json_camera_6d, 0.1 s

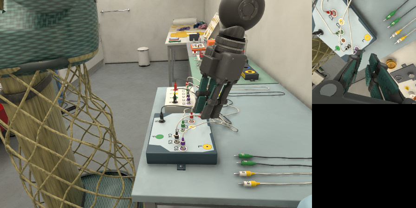R 128 12 524, -19 89 42, 44 46 -77, 19. Base. Camera 424, -7 -90 -43
{"arm": {"position": [0.128, 0.012, 0.524], "rotation": [0.876, -0.036, 0.482, 0.442, 0.461, -0.769], "gripper": 0.019}, "base": [0.000, 0.000, 0.000]}

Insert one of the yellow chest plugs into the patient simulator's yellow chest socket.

{"arm": {"position": [0.154, 0.020, 0.514], "rotation": [0.871, 0.124, 0.476, 0.368, 0.480, -0.797], "gripper": 0.019}, "base": [0.000, 0.000, 0.000]}
